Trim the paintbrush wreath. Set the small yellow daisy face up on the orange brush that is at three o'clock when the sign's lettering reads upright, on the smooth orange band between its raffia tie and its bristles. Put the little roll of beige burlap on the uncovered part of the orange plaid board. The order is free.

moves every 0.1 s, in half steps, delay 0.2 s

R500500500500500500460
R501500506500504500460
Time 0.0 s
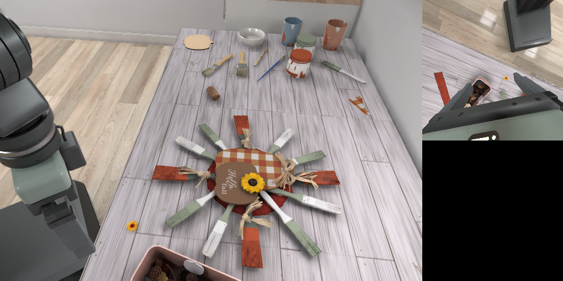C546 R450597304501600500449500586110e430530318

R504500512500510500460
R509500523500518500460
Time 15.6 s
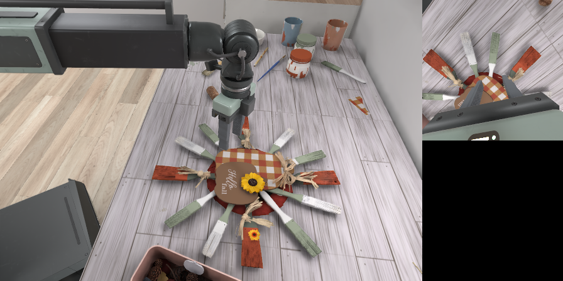C546 R514633384500600500563500578052e489566385

R485500599502524501500
R485500599503524499500
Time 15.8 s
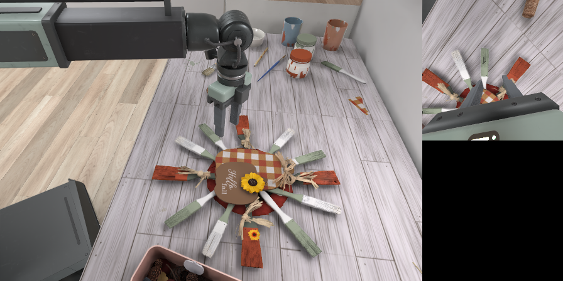C546 R512633395500600499569501572052e487566395

R484500601501524498500
R482500600500524500500
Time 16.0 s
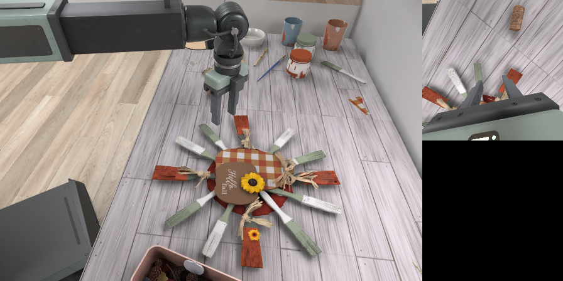C546 R511633406500600500576500565052e486566404

R483500598502524501500
R484500596502524501500
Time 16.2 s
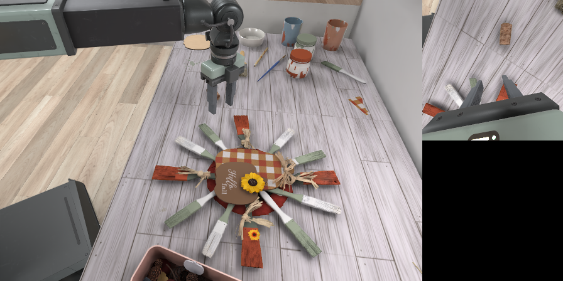C546 R509633417500600499582500558052e484566414

R484500592500524500500
R486500581501520498500
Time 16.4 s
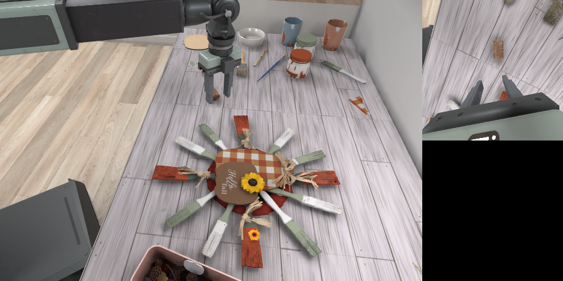C546 R507633428500600500587500550052e483566423

R489500562503514499500
R494500543502510501500
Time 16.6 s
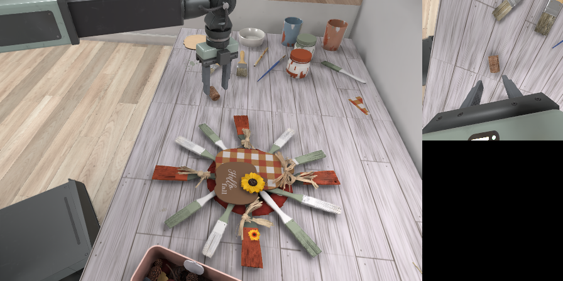C546 R506633437500600499590500543052e482566431

R497500527500506500500
R499500513
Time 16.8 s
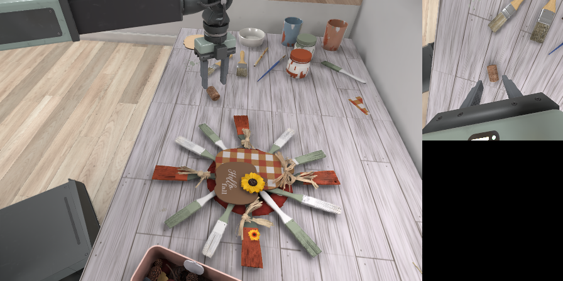C546 R505633442500600500592500539052e481566435

hold
hold
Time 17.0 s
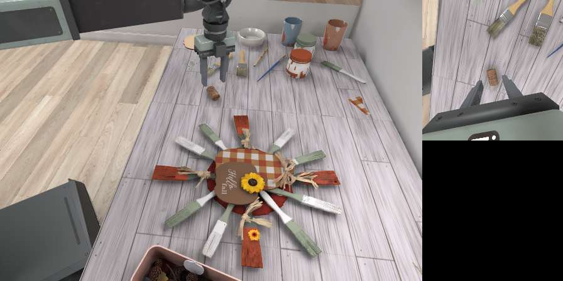C546 R505633444500600499592500538052e481566437

hold
hold
R500504500
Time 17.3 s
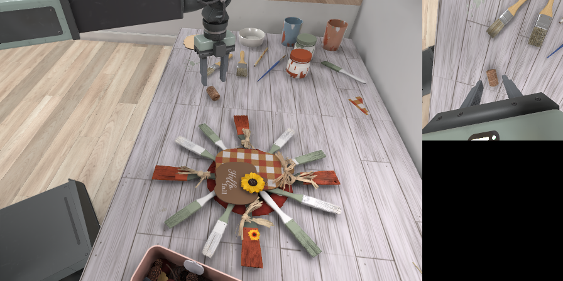C546 R505633444500600500592500538052e481566437

R500518500500502500500e501518498
R500534500e501534498
R500546500e501542498
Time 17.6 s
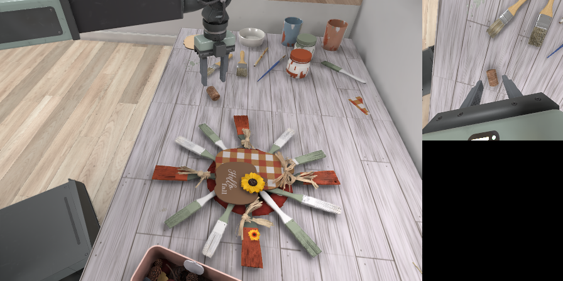C546 R505633444500600500592500538052e481567437

R500548500e500544500
R500542500e500542500
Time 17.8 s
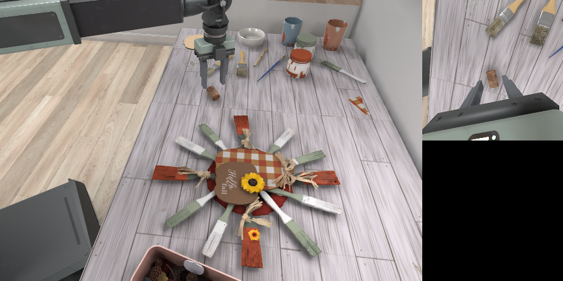C546 R505638444500600500593500538052e481572436

R500526500e500528500
hold
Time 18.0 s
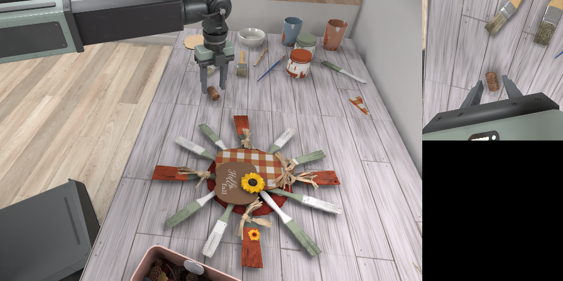C546 R505643444500600500593500538052e481577437

hold
hold
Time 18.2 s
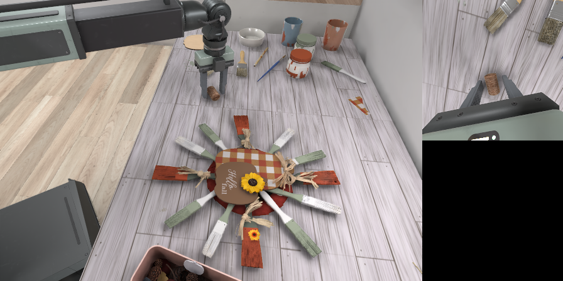C546 R505645444500600500593500538052e481578437

hold
R500500500500500500463
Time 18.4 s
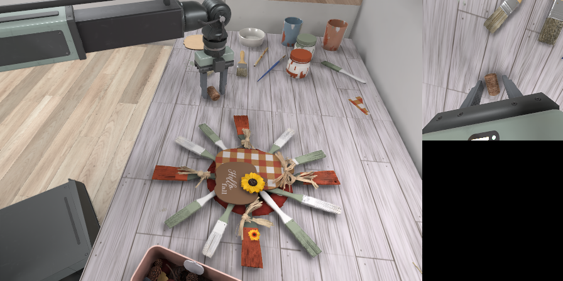C546 R505645444500600500593500538052e481578437

hold
hold
hold
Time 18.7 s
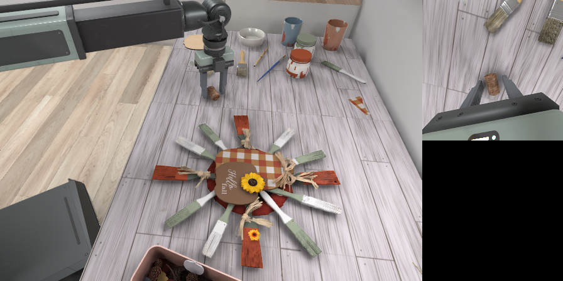C546 R505645444500600500593500538048e481578437

hold
hold
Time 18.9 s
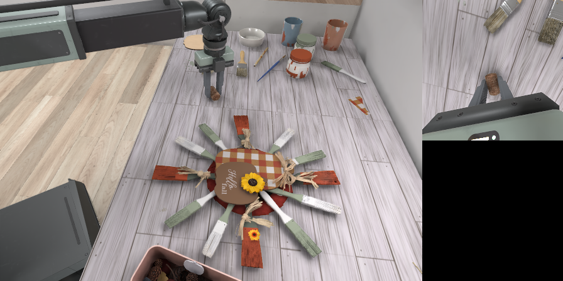C546 R505645444500600500593500538023e481578437

hold
hold
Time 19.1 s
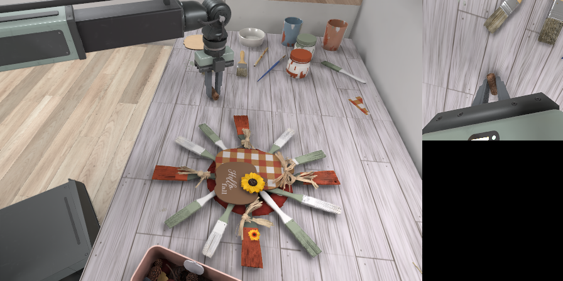C546 R505645444500600500593500538018e481578437

hold
R500492500e501492498
R500476500e501476498
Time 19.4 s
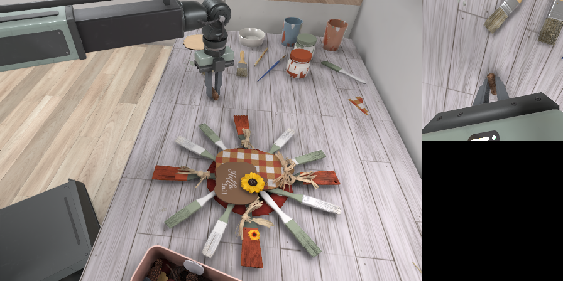C546 R505645444500600500593500538017e481578437

R500458500e501462498
R500450500e501456498
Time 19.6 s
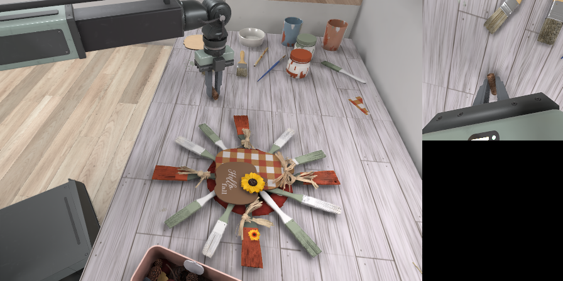C546 R505643444500600500593500538017e481576437

R500452500e500454500
R498462499e498462499
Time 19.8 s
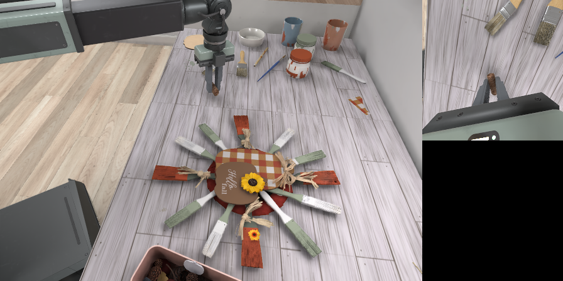C546 R505638444500600500593500538017e481571437

R498480499e498480499
R500496500
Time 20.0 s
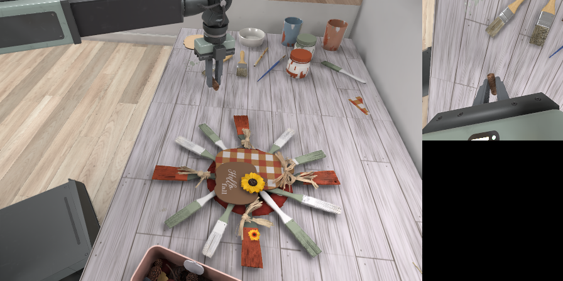C546 R505633444500600500593500538017e481566436

hold
hold
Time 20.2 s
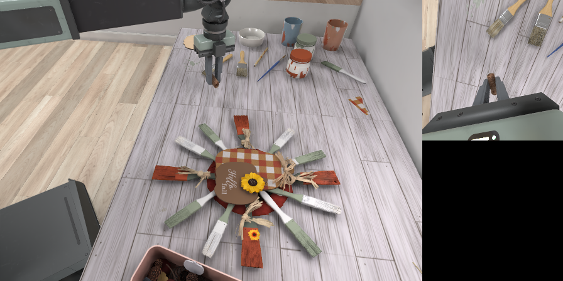C546 R505632444500600500593500538017e481565436

hold
R507500485500502500500
R515500465500506500500
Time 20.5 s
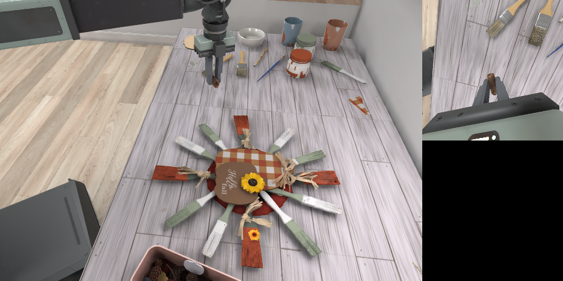C546 R505633444500600500593500538017e481566436

R524500444500510500500
R530500429500514500500
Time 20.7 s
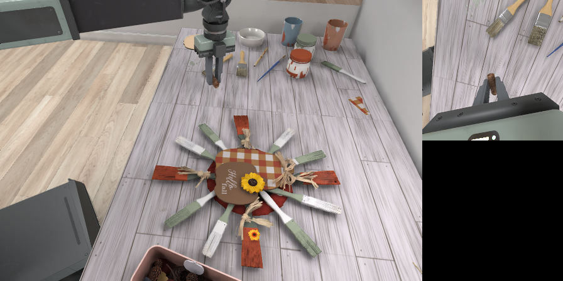C546 R506633441500600500593500536017e482566433

R539500416500516500500
R541500410500516500500
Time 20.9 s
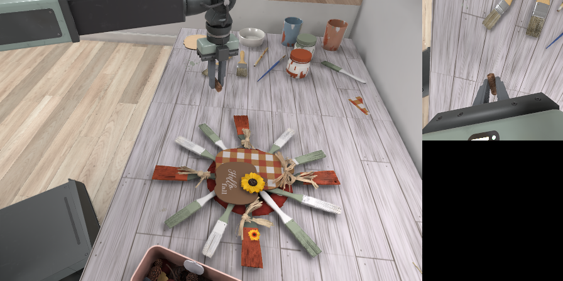C546 R509633435500600500595500532017e485566427

R542500408500518500500
R541500405500518500500
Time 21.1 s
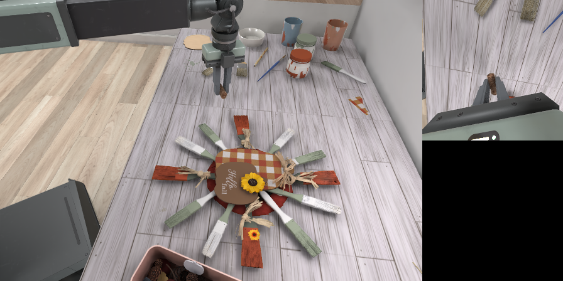C546 R513633425500600500596500527017e490566418

R541500405498516499500
R542500408498516499500
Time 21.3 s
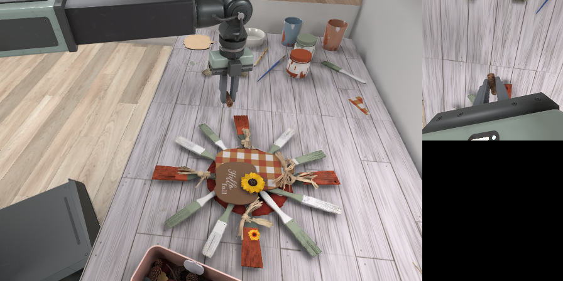C546 R517633415500600501598500520017e494566409

R542500408500518500500
R542500408500518500500
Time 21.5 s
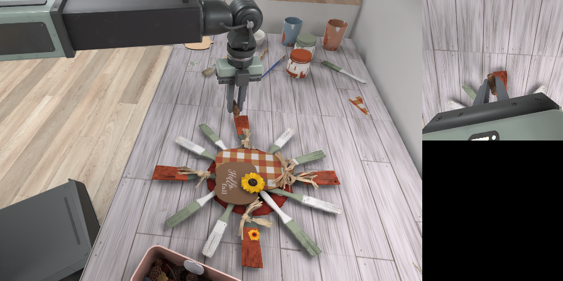C546 R521633404500600500599500514017e498566400

R542500408498518499500
R541500410498516499500
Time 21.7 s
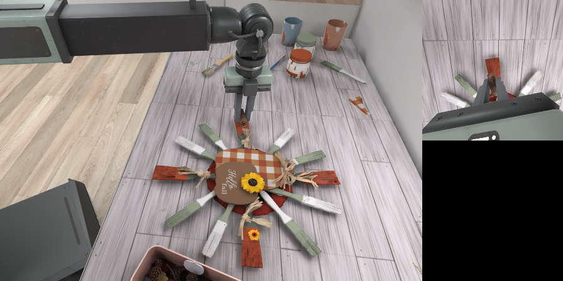C546 R526633394499600501600501507017e503566391

R537500415498516499500
R534500424500514500500
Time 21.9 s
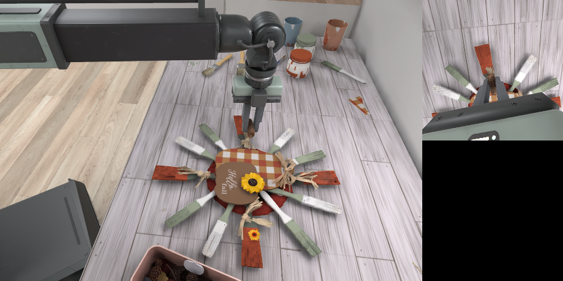C546 R530633384500600500600500500017e507566383

R525500442500510500500
R517500459498508499500
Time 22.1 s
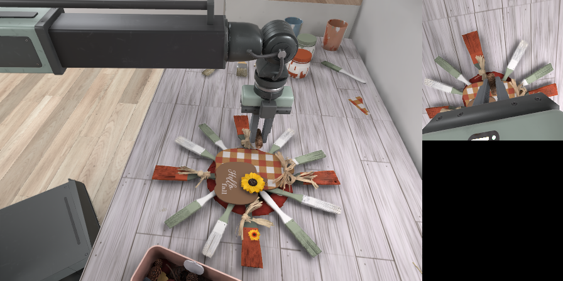C546 R534633375500600500600500494017e511566375

R509500478
R505500489
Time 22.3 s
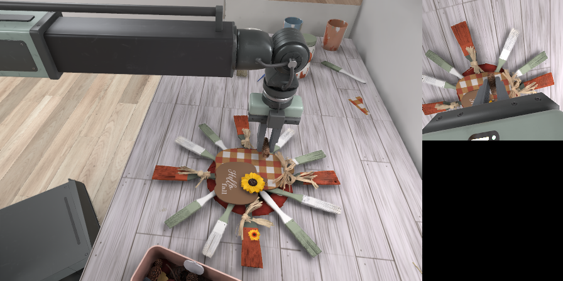C546 R537633369500600501600501491017e513566371

hold
hold
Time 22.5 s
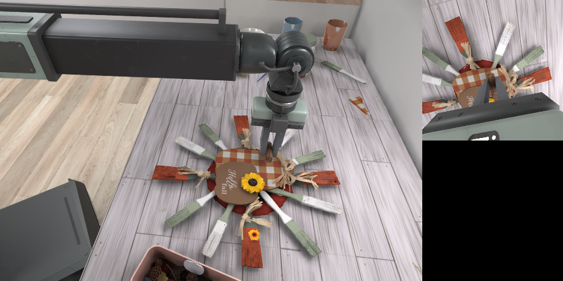C546 R537633367500600500599500490017e513566370

hold
R502504501
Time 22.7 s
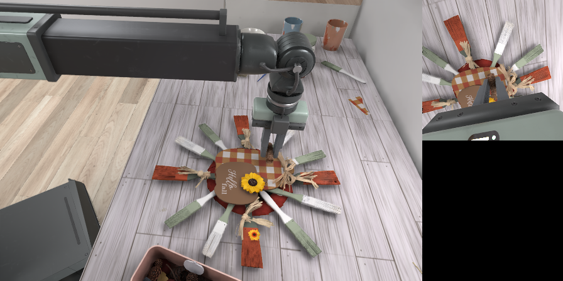C546 R538633367500600500599500490017e513566370

R500516500e503516499
R500528500e501530498
R500532500e501532498
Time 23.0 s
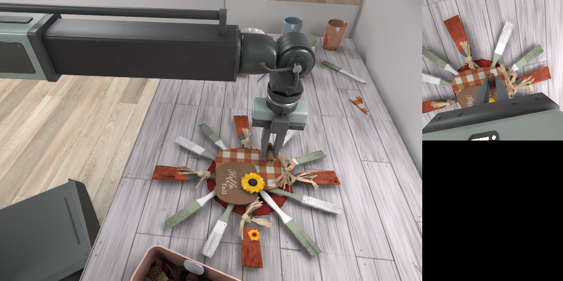C546 R538633367500600500599500490017e513567370

R500520500e503520499
R500506500
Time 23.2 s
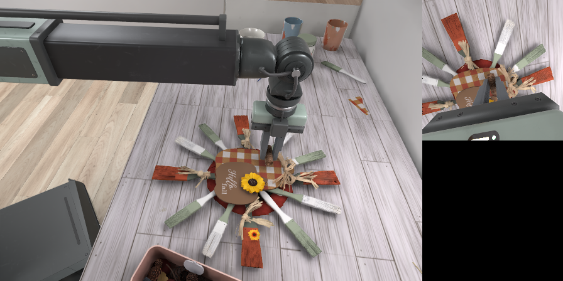C546 R538637367500600500599500490017e513571370

hold
hold
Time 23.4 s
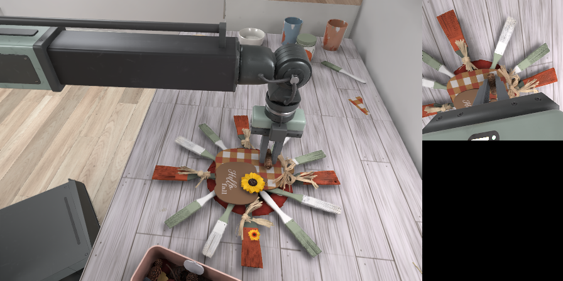C546 R538638367500600500599500490018e513571370

R500500500500502500521
R500500500
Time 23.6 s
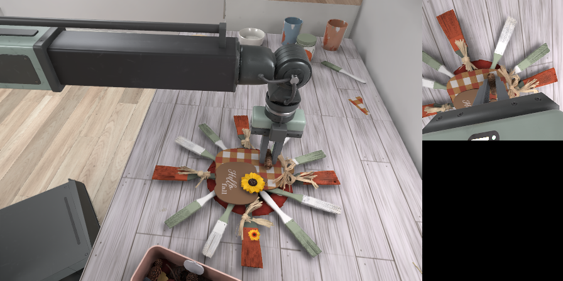C546 R538638367500600500599500490017e513571370

hold
hold
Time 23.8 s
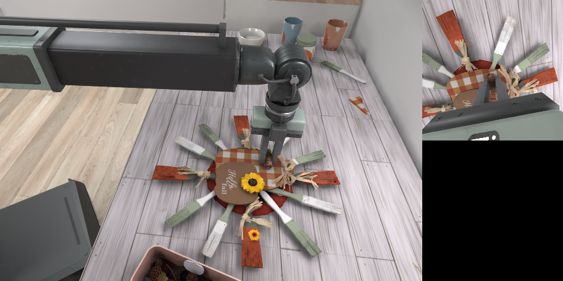C546 R538638367500600500599500489017e513571370

hold
hold
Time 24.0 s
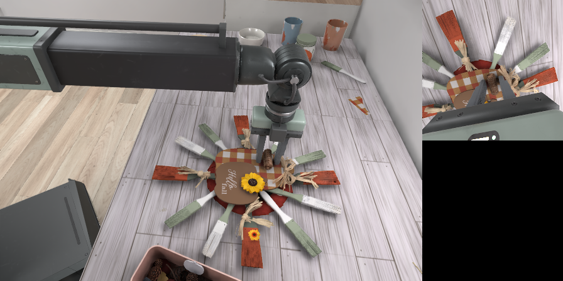C546 R538638367500600500599500489038e513571370

R500498500
R500488500e501488498
R500474500e500474500
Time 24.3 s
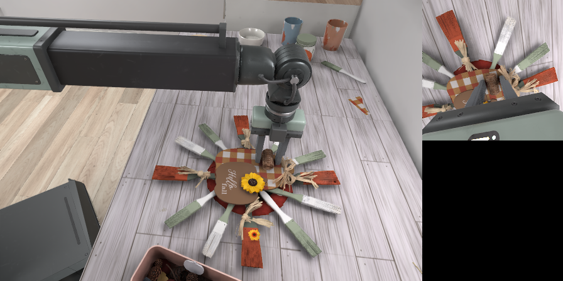C546 R538638367500600500599500489038e513571370

R500458500e500462500
R500446500e500456500
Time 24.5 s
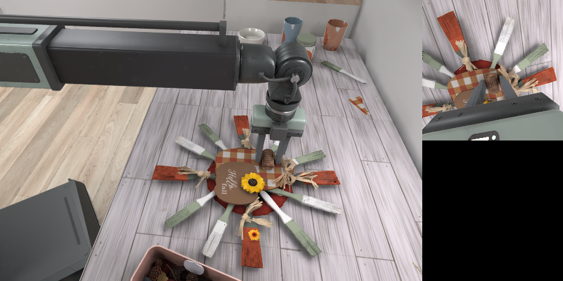C546 R538636367500600500599500489038e513569370

R500442500e500454500
R500442500e500456500
